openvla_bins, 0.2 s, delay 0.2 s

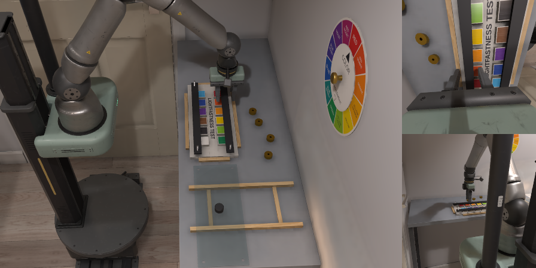R 85 -128 1497, 0 66 75, -100 5 -4, 42. Base. Camera 1103, 0 -66 -75

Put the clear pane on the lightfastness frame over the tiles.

125 160 98 128 102 98 98 128 128 128
